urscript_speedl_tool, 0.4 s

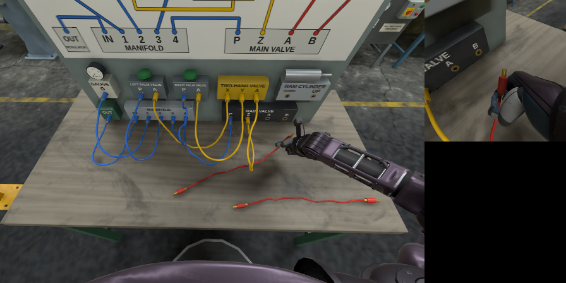R 244 589 383, -64 69 33, 75 48 45, 0, tips 14 31 89, 16 40 91, 6 38 53, -9 36 48, -19 35 44. Base. Head 2 56. Camera 1444, 0 83 56, 100 0 0

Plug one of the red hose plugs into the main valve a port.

speedl(in_tool([-0.032, 0.003, -0.009, -0.37, -0.21, -0.54]), a=5)
rq_move(255)
set_thumb([0.000, 0.005, 0.000])
set_index([-0.003, -0.006, 0.000])
set_middle([0.000, 0.000, 0.000])
set_ring([0.000, 0.000, 0.000])
set_little([0.002, -0.001, -0.003])
set_base([0.000, 0.000, 0.000])
set_head([0.00, 0.00])
